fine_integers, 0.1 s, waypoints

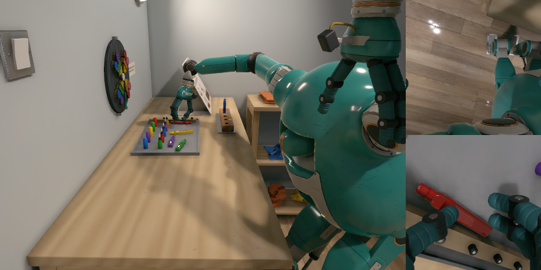R 360 -633 44, 26 13 -96, 86 42 29, 29, tips 0 -23 145, 12 22 147, -12 23 147. L 242 285 309, 0 0 -100, 0 -100 0, 126, tips 0 75 145, 12 -74 147, -12 -74 147. Base. Camera 580 646 441, -23 -91 -35, -97 25 0
36047,-63307,4377,15755,25166,3732,2854,0,-2306,14502,1151,2236,14670,-1152,2280,14683,24202,28528,30903,31412,-15,17,12610,0,7514,14545,1152,-7404,14655,-1151,-7405,14655,0,0,0

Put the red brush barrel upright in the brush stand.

36037,-63066,4082,15760,25171,3645,3036,0,-2344,14535,1152,2211,14667,-1152,2287,14678,24201,28493,30951,31409,-4,-4,12610,0,7515,14544,1152,-7404,14655,-1151,-7405,14655,23,28,7
